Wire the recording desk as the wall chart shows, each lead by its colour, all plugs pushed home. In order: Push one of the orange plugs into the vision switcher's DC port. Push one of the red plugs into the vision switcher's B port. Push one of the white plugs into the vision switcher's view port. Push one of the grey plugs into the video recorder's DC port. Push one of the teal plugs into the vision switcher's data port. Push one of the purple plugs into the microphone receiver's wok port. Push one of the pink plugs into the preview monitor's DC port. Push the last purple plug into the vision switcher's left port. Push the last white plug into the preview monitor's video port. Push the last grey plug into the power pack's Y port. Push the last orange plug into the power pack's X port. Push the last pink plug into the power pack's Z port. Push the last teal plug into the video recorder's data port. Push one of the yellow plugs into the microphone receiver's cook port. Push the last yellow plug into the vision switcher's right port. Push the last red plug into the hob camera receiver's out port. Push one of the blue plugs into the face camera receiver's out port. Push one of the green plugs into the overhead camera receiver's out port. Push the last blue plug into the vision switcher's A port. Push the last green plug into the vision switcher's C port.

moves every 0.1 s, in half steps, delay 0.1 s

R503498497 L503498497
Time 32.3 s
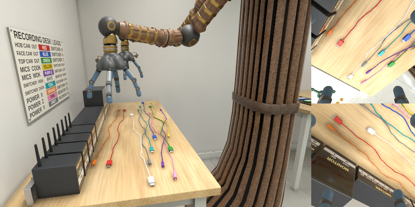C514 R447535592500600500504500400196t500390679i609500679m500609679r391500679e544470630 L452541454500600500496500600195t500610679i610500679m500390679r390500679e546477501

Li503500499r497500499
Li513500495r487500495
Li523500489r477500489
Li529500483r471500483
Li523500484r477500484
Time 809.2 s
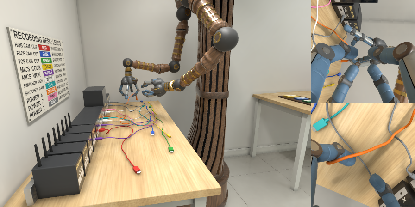C514 R442584641500600500400500503040t500470663i646500657m500530663r354500658e542526670 L480558582418515555451431447031t500525679i526500679m500474679r474500679e581485473

hold
hold
hold
hold
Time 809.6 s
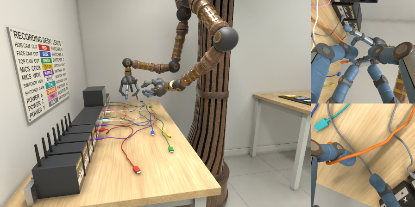C514 R442584641500600500400500504040t500470663i646500657m500530663r354500658e541525669 L480558582418515555451431447031t500525679i526500679m500474679r474500679e581485473

hold
hold
hold
hold
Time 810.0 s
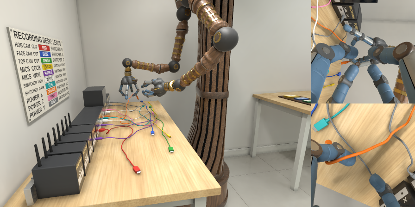C514 R442584641500600500400500503040t500470663i646500657m500530663r354500658e541525669 L480558582418515555451431447031t500525679i526500679m500474679r474500679e581485473

hold
hold
hold
hold
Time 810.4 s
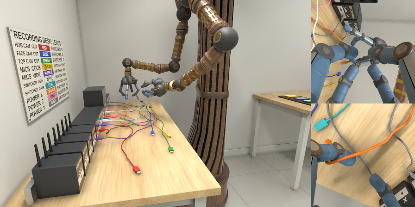C514 R442584641500600500400500503040t500470663i646500657m500530663r354500658e541525669 L480558582418515555451431447031t500525679i526500679m500474679r474500679e581485473

hold
hold
hold
hold
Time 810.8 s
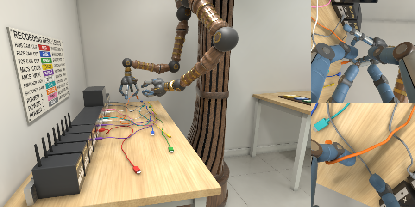C514 R442584641500600500400500503040t500470663i646500657m500530663r354500658e541525669 L480558582418515555451431447031t500525679i526500679m500474679r474500679e581485473

hold
hold
R496506496
R487516491
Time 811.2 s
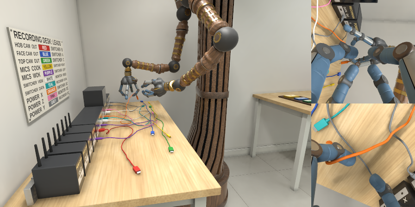C514 R442584641500600500400500504040t500470663i646500657m500530663r354500658e541525669 L480558582418515555451431447031t500525679i526500679m500474679r474500679e581485473

R481524483
R477528480
R477530480
R477530480
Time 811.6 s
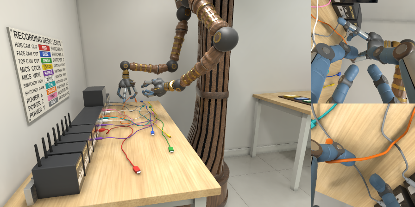C514 R437590637501600500400501504040t500470663i646500657m500530663r354500658e537524667 L480558582418515555451431447031t500525679i526500679m500474679r474500679e581485473

R479528479
R481528481
R489526489
R498524494
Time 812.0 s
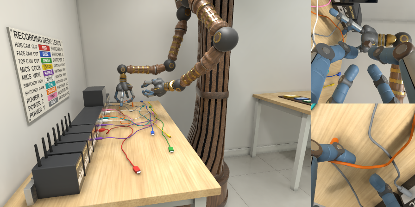C514 R432597632501600500400501504040t500470663i646500657m500530663r354500658e531522664 L480558582418515555451431447031t500525679i526500679m500474679r474500679e582485473

R501518490
R501512482
R500510476
R502508474
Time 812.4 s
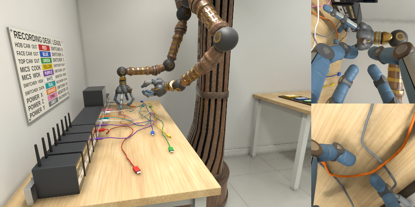C514 R432601628501600500400501503040t500470663i646500657m500530663r354500658e529521663 L480558582418515555451431447031t500525679i526500679m500474679r474500679e582485473

R502508474
R500508474
R500508474
R500508474
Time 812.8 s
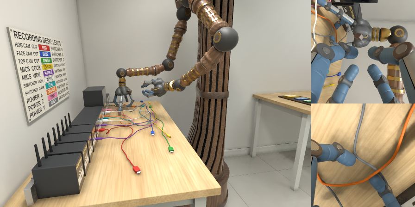C514 R432603622501600500400501504040t500470663i646500657m500530663r354500658e527520660 L480558582418515555451431447031t500525679i526500679m500474679r474500679e582485473

R502510474
R502508476t500498500m500503500
R501504486t500497500m500504500
Rm501504499
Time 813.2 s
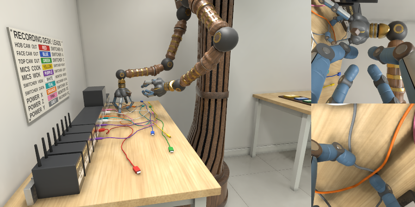C514 R432605617501600500400501504043t500469663i646500657m500531663r354500658e526520659 L480558582418515555451431447031t500525679i526500679m500474679r474500679e582485473

hold
Rt500498501m501503501
Rt500497502m500503503
R500496500t500497502m500503504
R498494500t500495506m500504506
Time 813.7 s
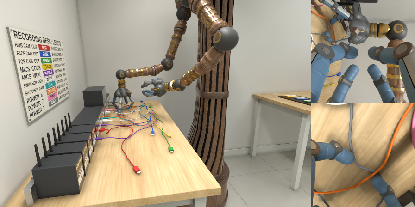C514 R431605617500600500400500504050t500466664i646500657m500535664r354500658e526519658 L480558582418515555451431447031t500525679i526500679m500474679r474500679e582485473

Rt500498503m500501503
R500494502t500495506m500504506
R500494502t500499502m500501502
R500494502t500494508m500506508
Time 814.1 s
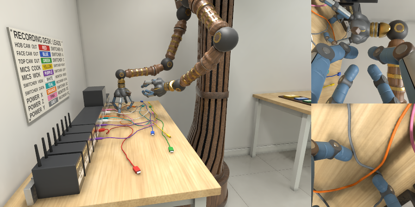C514 R431605617500600500400500503057t500462669i646500657m500538669r354500658e525519658 L480558582418515555451431447031t500525679i526500679m500474679r474500679e582485473

Rt500501500m500501502
R502496502t500495506m500507508
R504496502t500499501m499503503
R504496502t500493505m499509506
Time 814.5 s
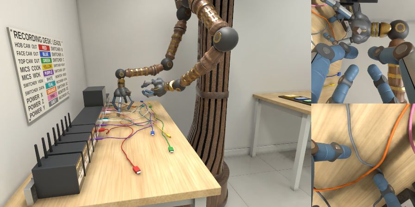C514 R431604617500600500400500503068t500457676i646500658m500544677r354500658e526519658 L480558582418515555451431447031t500525679i526500679m500474679r474500679e582485473

R506496502t500494502m500508503
R510496501m500508503
R514496501m500506501
R518494501m500503500
